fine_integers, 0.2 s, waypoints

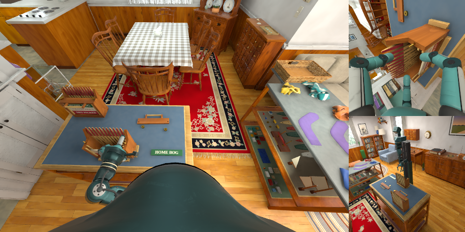R 348 296 1098, 70 30 -65, -70 47 -54, 66, tips 0 -41 148, 36 21 148, -36 21 149. Base. Camera 103 1 1693, 59 1 -81, 1 -100 0
34846,29647,109820,-12792,18934,-1959,6591,0,-4128,14833,3578,2065,14820,-3566,2059,14873,0,0,0

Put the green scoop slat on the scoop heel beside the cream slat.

35758,27339,110116,-10133,20057,-171,6572,0,-4141,14840,3550,2092,14828,-3538,2085,14881,1,0,6
